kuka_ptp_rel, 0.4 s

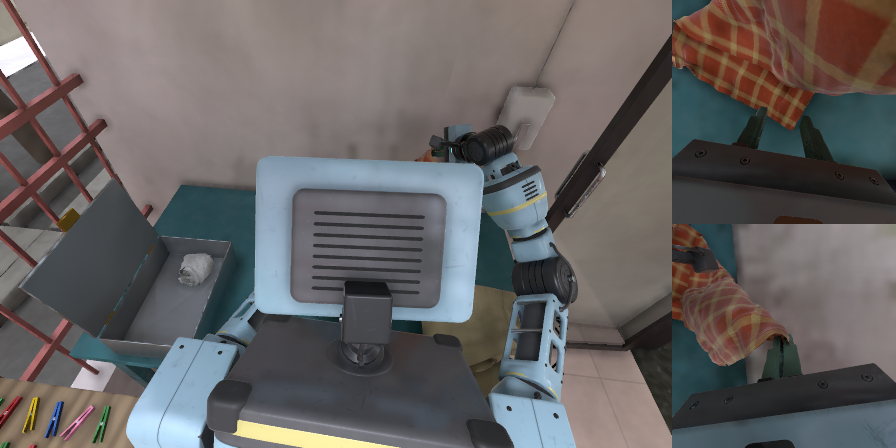R joints 127 25 -49 72 62 -77 -72, 758 -159 1039, 71 34 -61, 59 18 79, 2. L joints 114 -12 -52 52 42 -103 47, 655 -59 804, 23 0 -97, -5 -100 -2, 47. Torso joints 230. Base. Camera -32 17 1569, 67 8 -74, 14 -99 2

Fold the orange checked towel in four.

R: GRIP(0.0)
L: PTP_REL {A1 0.44, A2 -1.72, A3 0.41, A4 -3.37, A5 -0.09, A6 0.73, A7 1.28}
